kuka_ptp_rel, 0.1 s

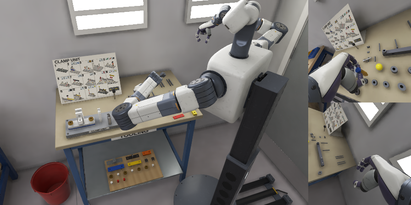R joints 74 94 -57 121 88 -69 20, 450 -401 386, 0 -1 -100, 99 17 0, 36, tips 15 21 124, 24 72 125, 6 72 125, -10 40 66, -22 39 59. L joints 58 37 -79 113 28 -81 77, 524 94 141, 0 -2 -100, -100 -1 0, 4, tips 18 -33 106, 19 -59 108, 6 -45 63, -10 -43 56, -22 -42 50. Torso joints 835. Base. Camera -261 879 1015, 51 -58 -63, -74 -67 2

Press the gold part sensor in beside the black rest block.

R: GRIP(35.7)
L: PTP_REL {A1 0.96, A2 2.35, A3 0.59, A4 -2.27, A5 3.57, A6 5.06, A7 -5.73}
L: GRIP(0.0)
